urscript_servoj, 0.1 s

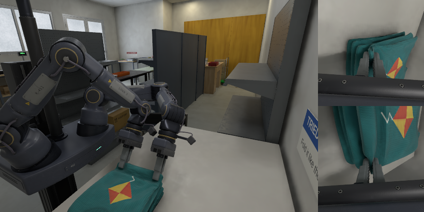R joints -46 60 -5 90 -36 78 65, 396 -20 887, 0 -62 -79, 0 -79 62, 7. L joints 28 78 71 84 -62 59 -134, 540 -18 888, 0 -62 -79, 0 -79 62, 8. Torso joints 505. Base. Camera 771 -420 1302, -45 83 -33, 89 46 -3
servoj([-0.7943, 1.0525, -0.0853, 1.5645, -0.6335, 1.3660, 1.1395]) # right
rq_move(239) # right
servoj([0.4844, 1.3578, 1.2394, 1.4613, -1.0886, 1.0330, -2.3326]) # left
rq_move(237) # left
set_torso([0.505])
set_base([0.000, 0.000, 0.0000])

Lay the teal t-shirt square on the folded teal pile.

servoj([-0.8050, 1.0703, -0.0851, 1.5420, -0.6297, 1.3851, 1.1428]) # right
rq_move(244) # right
servoj([0.5045, 1.3602, 1.2481, 1.4667, -1.0805, 1.0317, -2.3493]) # left
rq_move(240) # left
set_base([0.000, 0.000, -0.0001])
